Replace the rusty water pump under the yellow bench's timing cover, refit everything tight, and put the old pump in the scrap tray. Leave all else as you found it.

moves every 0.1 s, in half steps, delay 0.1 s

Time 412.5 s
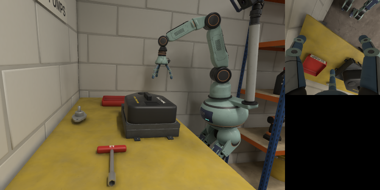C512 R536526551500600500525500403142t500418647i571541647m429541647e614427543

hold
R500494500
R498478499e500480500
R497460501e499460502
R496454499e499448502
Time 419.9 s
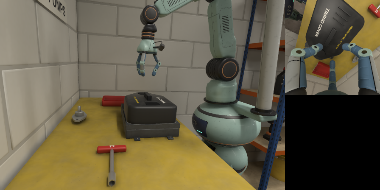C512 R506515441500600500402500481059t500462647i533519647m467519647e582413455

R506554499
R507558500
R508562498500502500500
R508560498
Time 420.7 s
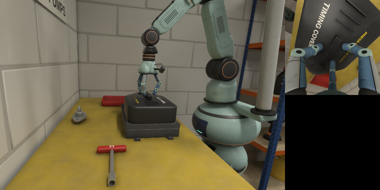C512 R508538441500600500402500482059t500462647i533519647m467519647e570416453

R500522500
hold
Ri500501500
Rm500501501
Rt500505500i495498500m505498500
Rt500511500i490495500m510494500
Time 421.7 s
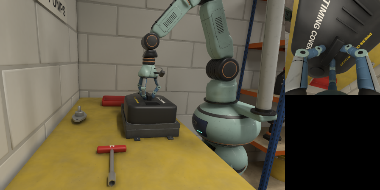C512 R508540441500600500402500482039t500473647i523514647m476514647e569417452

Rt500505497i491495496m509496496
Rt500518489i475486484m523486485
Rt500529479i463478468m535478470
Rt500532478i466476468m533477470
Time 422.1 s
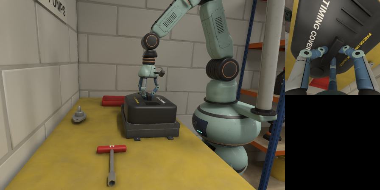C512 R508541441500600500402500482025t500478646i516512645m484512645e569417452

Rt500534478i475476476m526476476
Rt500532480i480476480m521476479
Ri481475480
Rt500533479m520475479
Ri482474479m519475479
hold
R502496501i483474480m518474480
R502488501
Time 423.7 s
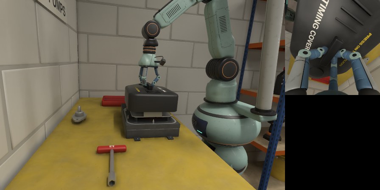C512 R508525441500600500402500482013t500478645i505509641m493509641e580413455

R500472500i490471484m511472483
hold
hold
hold
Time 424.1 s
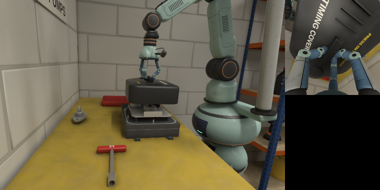C512 R508520441500600500402500482013t500477645i505509641m493509642e582413455

R506498477
R511498452
R517498422
R524500398t500537475i491472484
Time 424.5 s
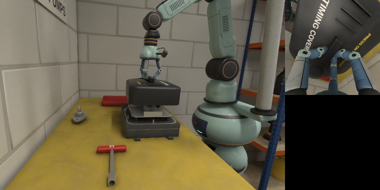C512 R510520434500600500402500482013t500477645i505509641m493509642e582413454

R528500386
R528498381
R528498378
R528498378
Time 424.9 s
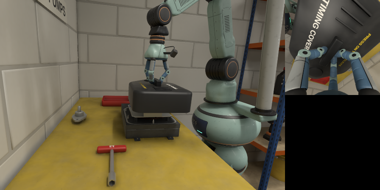C512 R516520409500600501402500482013t500477645i505509641m493509642e579414448

R529498377497498498500
R529498377t500537473i492472484
R528500381
R529500379
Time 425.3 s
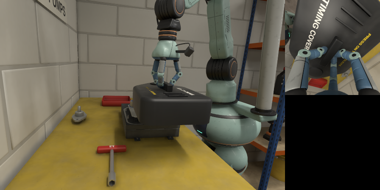C512 R522520382500600500402500481013t500477645i505509641m493508642e574418437

R529498377
R527502383
R524526402
R517552426497500501500
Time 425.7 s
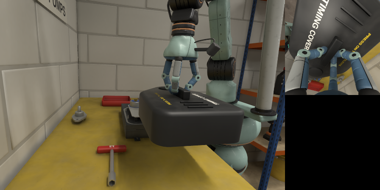C512 R527520360500600500402500481013t500477645i505508641m493508642e571422425

R508574460
R502588487
R500594500t500538473i492473485m511473484
R498590503
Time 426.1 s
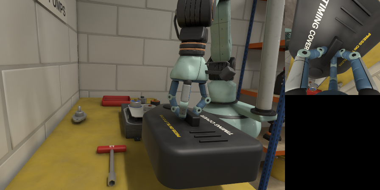C512 R529538349500600500402500481013t500477645i505508641m493508642e566431413

R499576502
R499562502
R501540503
R501524503
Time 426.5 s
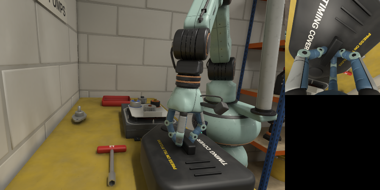C512 R529554349500600499402500481013t500477645i505508641m493508642e563436408

R500510500
hold
Rt500539472i493473486
hold
Rt500531481i493480490m510480488
Rt500511495i497495497m504494497
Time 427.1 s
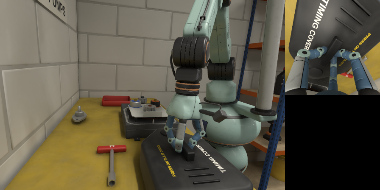C512 R529556349500600499402500481015t500476645i506509642m492509642e563437407

R500500500t500499500i501500500m499500500
Rt500497500i502501500m497501500
Rt500495500i504502500m496502500
Rt500489501i519507503m483507503
Rt500487501i524509504m479508504
Rt500487502i518506504m484506504
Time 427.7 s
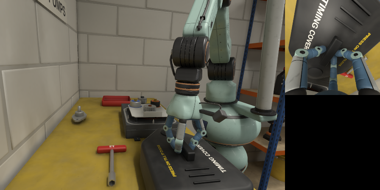C512 R529556349500600499402500481032t500469645i515513643m484513644e563437407

Rt500490501i508502502m492502502
Rt500499501i502500501
Rt500503501
Rt500504500
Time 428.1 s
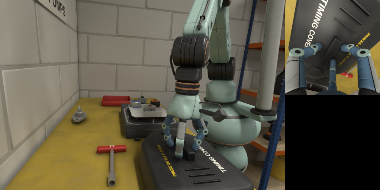C512 R529556349500600499402500481054t500460647i528517646m473516646e563437407

Rt500505500
R499500502t500505499i497498499m502498499
R500488500t500513496i486492495m513493495
R500472500t500515495i483490493m517490493
R500462500500498500500t500498501i505503502m494503502
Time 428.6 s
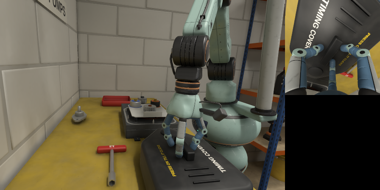C512 R529554349500600499402500481037t500470645i522513644m479512644e563435409

R496458502500490500500m488507504
R476456510500468500500t500490503
R450458524502448501500
R419472537502434501500
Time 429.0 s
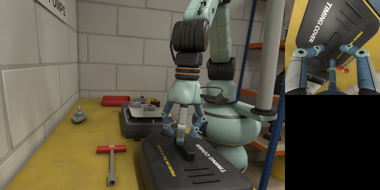C512 R526544351500600499406500465051t500466647i529517647m471517646e564432413

R398492546500430500500i501500500
R387502551500428500500
R387502551502426501500
R390502551501426503500
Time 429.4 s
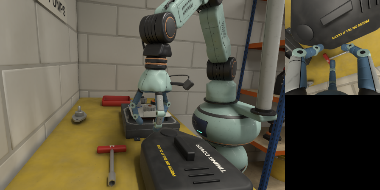C512 R504542361501600499437500422054t500465647i530517647m470517646e553437417

R393506550501426503500
R407534543502420501500
R431562530502420501500
R465566515501438503500
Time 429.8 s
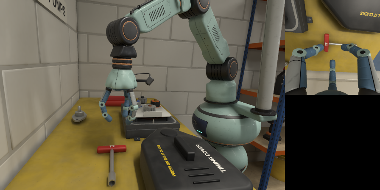C512 R482547372501600500491500400054t500465647i530517647m470517646e541446418

R489554505501460503500
R500530500501480503500
hold
hold
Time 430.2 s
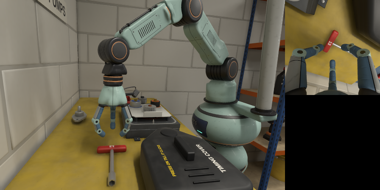C512 R479557373500600500517500401054t500465647i530517647m470517646e539450417

R503500499500500500500
R502502501
R499516502
R499532502
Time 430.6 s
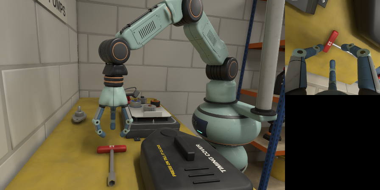C512 R479557373500600500517500401054t500465647i530517647m470517646e539450417

R499548502500498500500
R499556504
R498550503
R499536502
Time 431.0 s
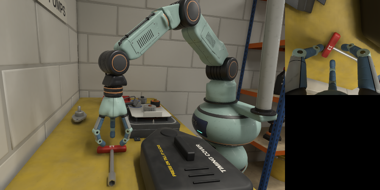C512 R479566373500600500518500402054t500465647i530517647m470517646e537454415

R500528500
R500524500
R500514500
R500504500
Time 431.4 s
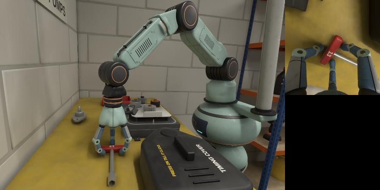C512 R479574374500600500518500402054t500465647i530517647m470517646e535458414

hold
hold
Rt500512500i489494500m510494500
hold
Rt500512500i489493500m510494500
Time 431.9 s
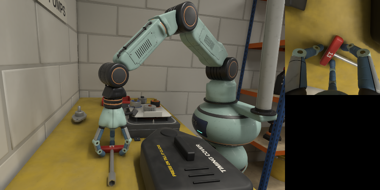C512 R479574374500600500518500402044t500470647i526515647m474515647e535458414

Rt500512500i489493499m511494500
Rt500504498i495496497m504497498
Rt500512494i485491491m513491492
Rt500519489i478485485m520485486
